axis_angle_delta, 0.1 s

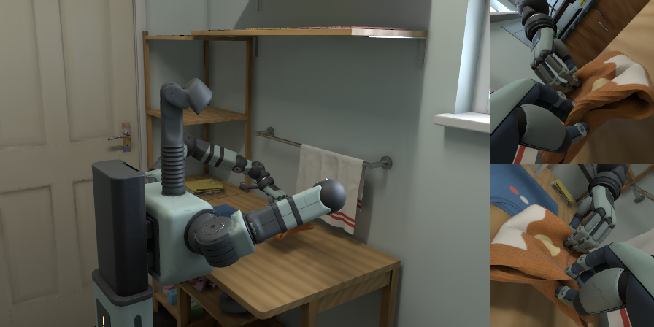R 541 25 100, 9 27 -96, 30 91 29, 2, tips 14 35 103, 19 50 106, 3 49 105, -11 44 103. L 548 128 103, 2 -30 -95, -12 95 -30, 2, tips 14 -35 103, 18 -51 106, 4 -49 105, -11 -46 103. Base. Camera -518 -1143 726, 56 79 -25, 82 -58 1

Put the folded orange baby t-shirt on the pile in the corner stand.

right position: 0.5 1.9 0.1; rotation: 0.37 -0.61 -0.70 0.5; gripper: 0.0; thumb: 0.1 1.8 -0.8; index: -0.2 -1.4 -0.6; middle: 0.1 -0.7 -0.3; ring: 0.0 -0.2 -0.1
left position: 0.6 2.0 0.1; rotation: -0.01 0.05 -1.00 0.3; gripper: 0.0; thumb: 0.1 -1.6 -0.7; index: -0.1 1.4 -0.5; middle: 0.0 0.6 -0.2; ring: 0.0 0.1 -0.1
base: 0.0 0.0 0.0
